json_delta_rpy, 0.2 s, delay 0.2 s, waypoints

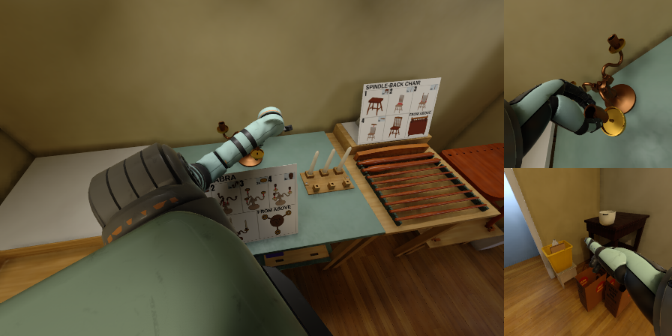R 278 -707 337, 74 6 -67, 8 -100 0, 0, tips 54 81 67, 19 68 88, 4 70 94. L 404 530 236, 0 3 -100, -16 -99 -3, 23, tips 14 -21 104, 20 -56 105, 6 -57 105. Base. Head 54 50. Camera 38 62 786, 37 52 -77, 81 -59 0

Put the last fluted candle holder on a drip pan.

{"right": {"position": {"x": 0.5, "y": -0.1, "z": -0.2}, "rotation": {"roll": -0.1, "pitch": 0.2, "yaw": -0.6}, "thumb": {"thumb_x": -0.4, "thumb_y": 0.3, "thumb_z": -0.1}, "index": {"index_x": 0.0, "index_y": -0.8, "index_z": -0.4}, "middle": {"middle_x": 0.1, "middle_y": -0.3, "middle_z": 0.1}}, "left": {"position": {"x": 0.4, "y": 0.9, "z": -19.1}, "rotation": {"roll": -0.6, "pitch": 1.7, "yaw": 0.0}, "grip": 0.11, "thumb": {"thumb_x": 1.3, "thumb_y": -14.0, "thumb_z": -3.3}, "index": {"index_x": -1.3, "index_y": 5.7, "index_z": -1.7}, "middle": {"middle_x": -1.0, "middle_y": 5.9, "middle_z": -2.1}}, "base": {"forward": -0.2, "left": 0.0, "turn_left": 0.0}, "head": {"pan": -0.1, "tilt": 0.0}}
